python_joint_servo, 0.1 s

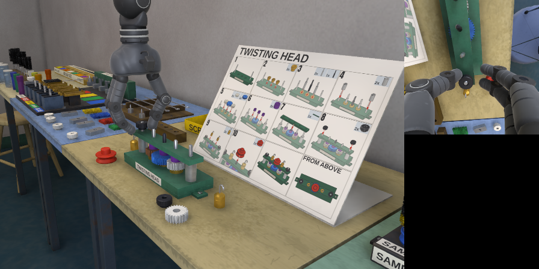R joints 127 7 -114 117 -58 24 20, 580 113 99, 1 -1 -100, -100 3 -1, 33, tips 0 -30 177, 15 25 177, -15 26 178. Torso joints 466. Base. Camera 316 -656 334, 46 83 -31, 88 -48 0
arm.servo_j([2.212, 0.128, -1.987, 2.040, -1.016, 0.422, 0.354])
arm.gripper.move(0.033)
arm.move_thumb(0.000, -0.030, 0.177)
arm.move_index(0.015, 0.025, 0.177)
arm.move_middle(-0.015, 0.026, 0.178)
torso.move(0.466)
base.move(0.000, 0.000, 0.000)

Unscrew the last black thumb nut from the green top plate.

arm.servo_j([2.209, 0.108, -1.993, 1.999, -1.017, 0.433, 0.329])
arm.gripper.move(0.034)
arm.move_thumb(0.000, -0.030, 0.178)
arm.move_index(0.015, 0.026, 0.177)
arm.move_middle(-0.015, 0.025, 0.177)
